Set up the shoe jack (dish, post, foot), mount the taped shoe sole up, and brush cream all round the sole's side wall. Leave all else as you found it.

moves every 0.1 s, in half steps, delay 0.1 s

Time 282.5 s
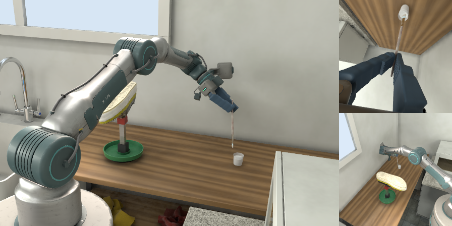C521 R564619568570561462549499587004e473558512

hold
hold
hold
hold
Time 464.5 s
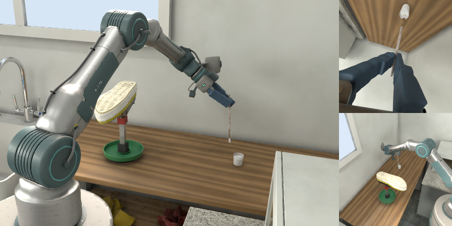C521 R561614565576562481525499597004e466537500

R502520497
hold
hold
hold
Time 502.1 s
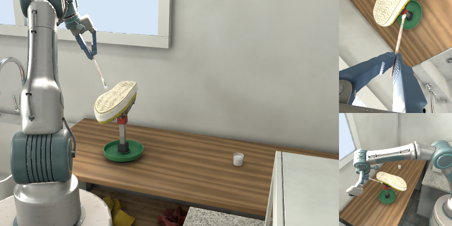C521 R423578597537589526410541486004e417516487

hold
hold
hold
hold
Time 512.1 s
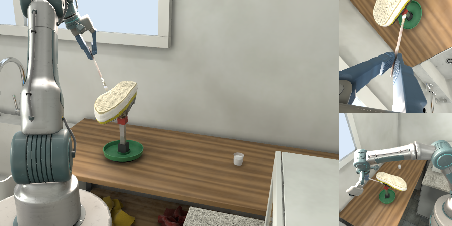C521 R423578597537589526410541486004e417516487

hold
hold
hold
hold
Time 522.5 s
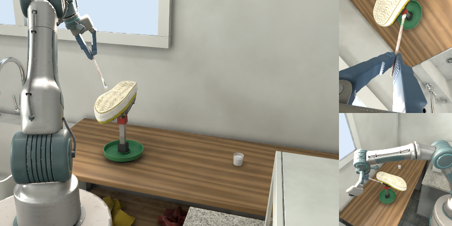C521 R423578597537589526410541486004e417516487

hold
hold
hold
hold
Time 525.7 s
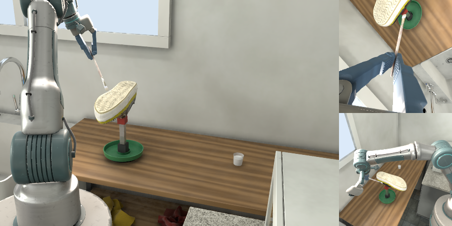C521 R423578597537589526410541486004e417516487

hold
hold
hold
hold
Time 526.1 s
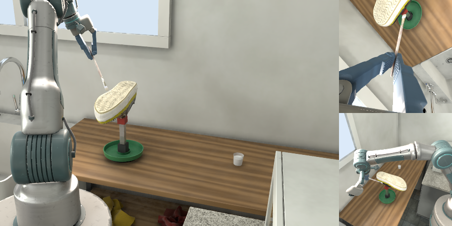C521 R423578597537589526410541486004e417516487

hold
hold
hold
hold
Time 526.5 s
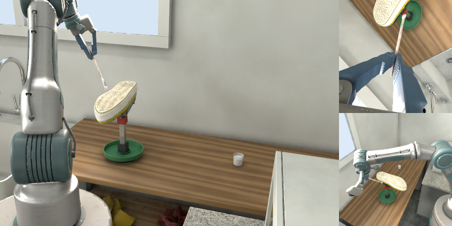C521 R423578597537589526410541486004e417516487

hold
hold
hold
hold
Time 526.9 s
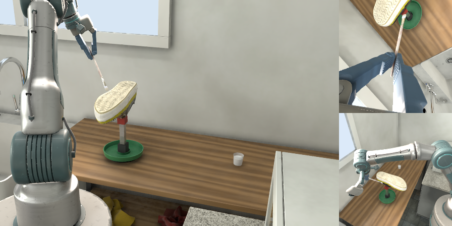C521 R423578597537589526410541486004e417516487

hold
hold
hold
hold
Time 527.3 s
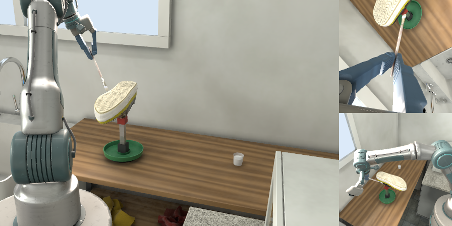C521 R423578597537589526410541486004e417516487

hold
hold
hold
hold
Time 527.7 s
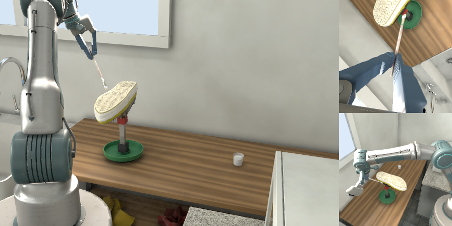C521 R423578597537589526410541486004e417516487

hold
hold
hold
hold
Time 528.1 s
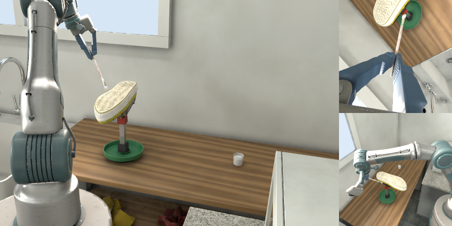C521 R423578597537589526410541486004e417516487

hold
hold
hold
hold
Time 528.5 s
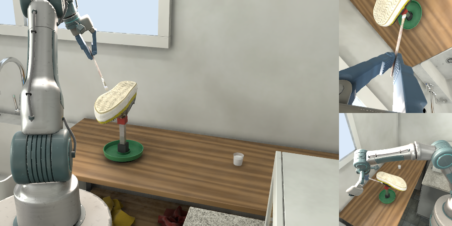C521 R423578597537589526410541486004e417516487

hold
hold
hold
hold
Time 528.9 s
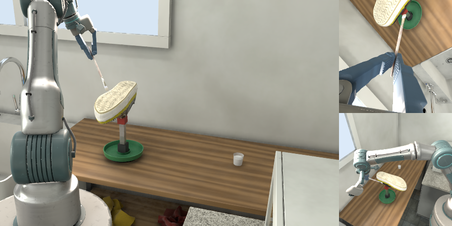C521 R423578597537589526410541486004e417516487

hold
hold
hold
hold
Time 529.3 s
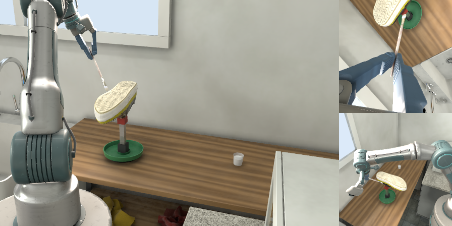C521 R423578597537589526410541486004e417516487

hold
hold
hold
hold
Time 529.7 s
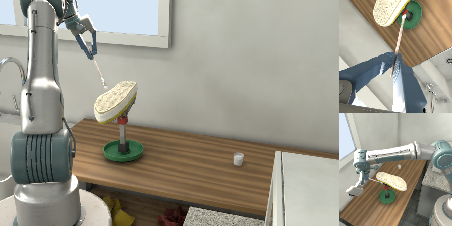C521 R423578597537589526410541486004e417516487

hold
hold
hold
hold
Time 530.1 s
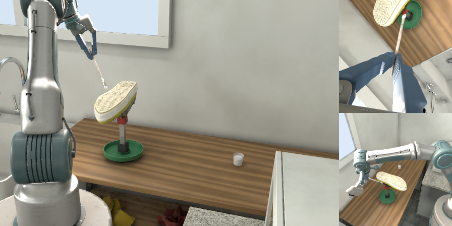C521 R423578597537589526410541486004e417516487

hold
hold
hold
hold
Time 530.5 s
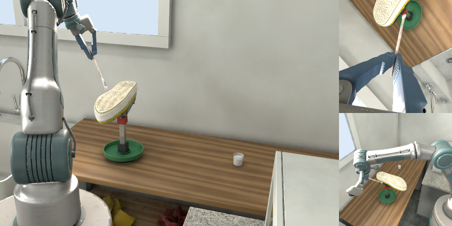C521 R423578597537589526410541486004e417516487

hold
hold
hold
hold
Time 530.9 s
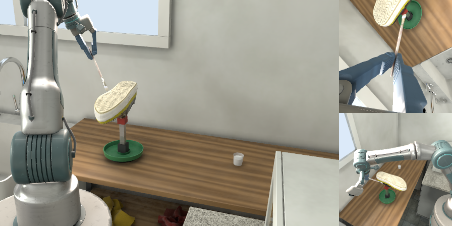C521 R423578597537589526410541486004e417516487

hold
hold
hold
hold
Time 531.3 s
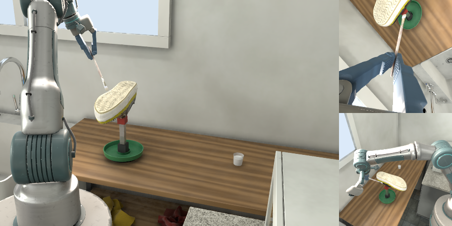C521 R423578597537589526410541486004e417516487

hold
hold
hold
hold
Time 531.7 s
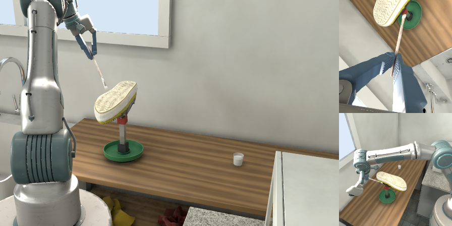C521 R423578597537589526410541486004e417516487

hold
hold
hold
hold
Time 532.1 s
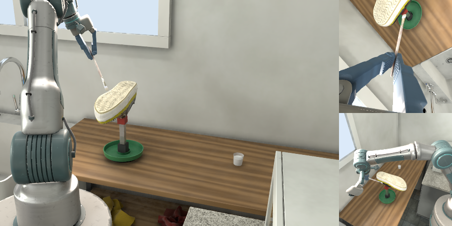C521 R423578597537589526410541486004e417516487

hold
hold
hold
hold
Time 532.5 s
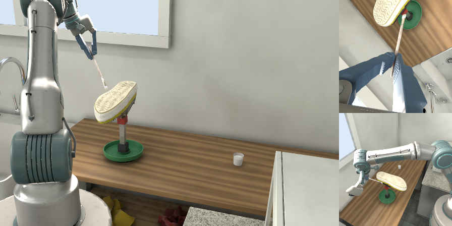C521 R423578597537589526410541486004e417516487

hold
hold
hold
hold
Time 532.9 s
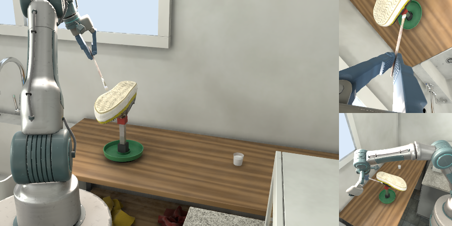C521 R423578597537589526410541486004e417516487

hold
hold
hold
hold
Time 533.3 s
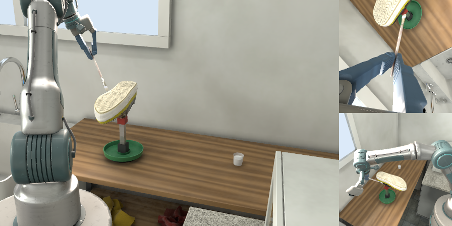C521 R423578597537589526410541486004e417516487

hold
hold
hold
hold
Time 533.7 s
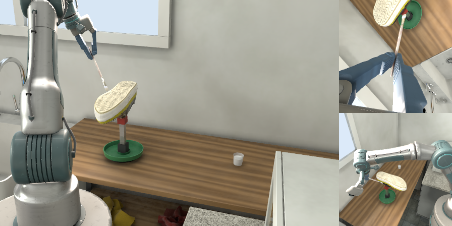C521 R423578597537589526410541486004e417516487

hold
hold
hold
hold
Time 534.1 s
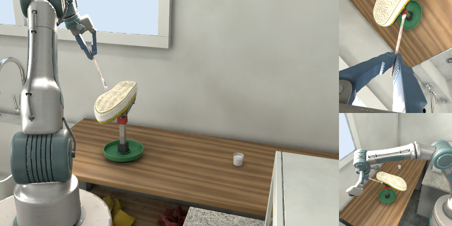C521 R423578597537589526410541486004e417516487

hold
hold
hold
hold
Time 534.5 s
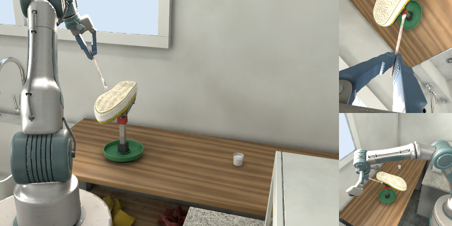C521 R423578597537589526410541486004e417516487

hold
hold
hold
hold
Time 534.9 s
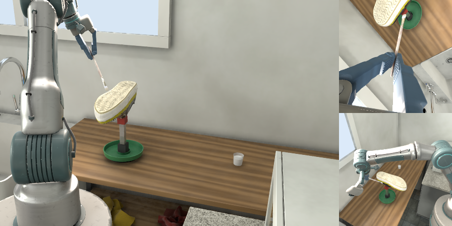C521 R423578597537589526410541486004e417516487

hold
hold
hold
hold
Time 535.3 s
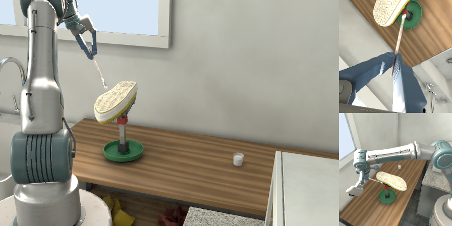C521 R423578597537589526410541486004e417516487

hold
hold
hold
hold
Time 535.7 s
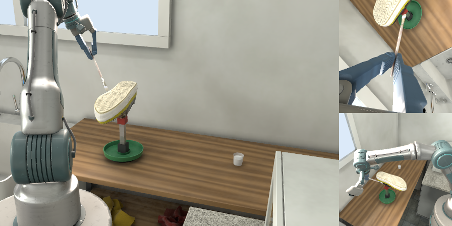C521 R423578597537589526410541486004e417516487

hold
hold
hold
hold
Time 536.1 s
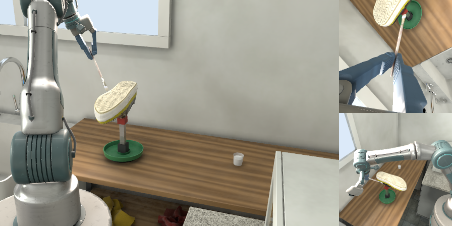C521 R423578597537589526410541486004e417516487

hold
hold
hold
hold
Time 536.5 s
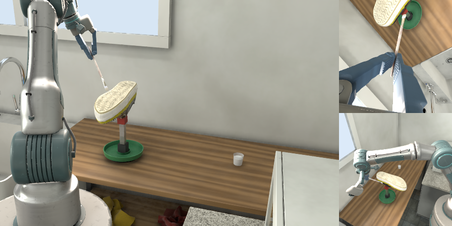C521 R423578597537589526410541486004e417516487

hold
hold
hold
hold
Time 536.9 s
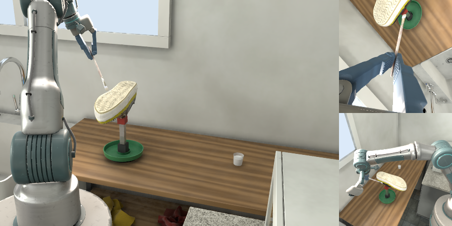C521 R423578597537589526410541486004e417516487

hold
hold
hold
hold
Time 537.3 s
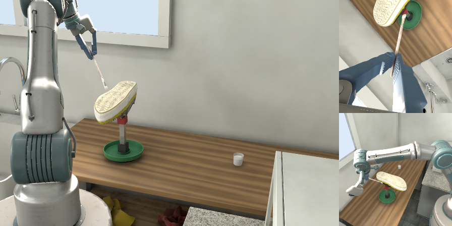C521 R423578597537589526410541486004e417516487

hold
hold
hold
hold
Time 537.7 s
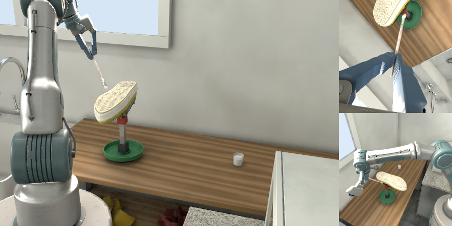C521 R423578597537589526410541486004e417516487

hold
hold
hold
hold
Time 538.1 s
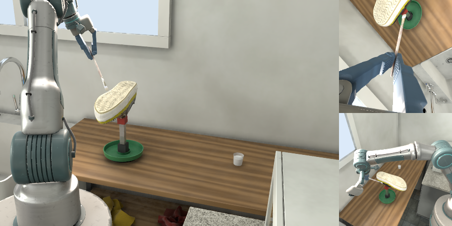C521 R423578597537589526410541486004e417516487

hold
hold
hold
hold
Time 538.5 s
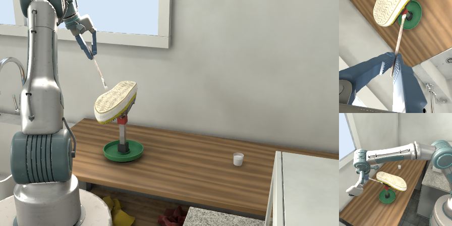C521 R423578597537589526410541486004e417516487

hold
hold
hold
hold
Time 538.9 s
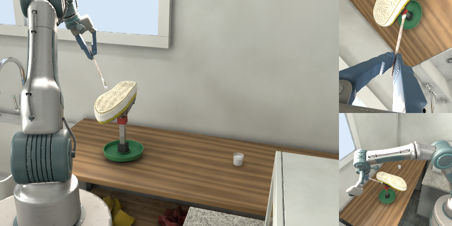C521 R423578597537589526410541486004e417516487

hold
hold
hold
hold
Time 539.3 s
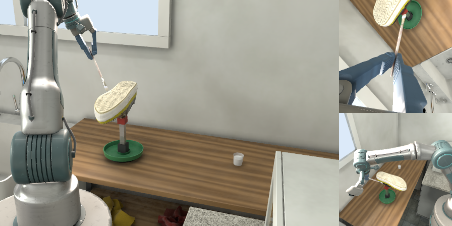C521 R423578597537589526410541486004e417516487

hold
hold
hold
hold
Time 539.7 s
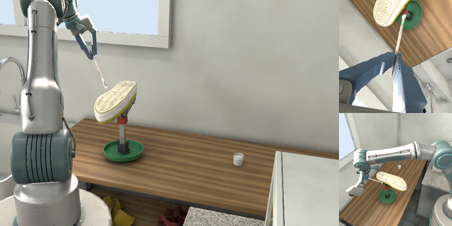C521 R423578597537589526410541486004e417516487

hold
hold
hold
hold
